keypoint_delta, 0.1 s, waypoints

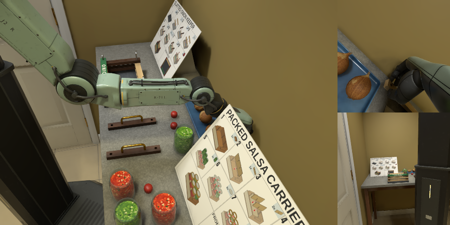R 246 656 570, 12 97 -19, 97 -7 25, 19, tips 19 36 148, 31 76 150, 8 73 149, -14 51 67. Base. Camera 711, 1 68 73, 100 -2 0

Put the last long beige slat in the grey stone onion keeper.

R500493500513498504486501497t502515496i499491497m500496499r500501500 B501500500
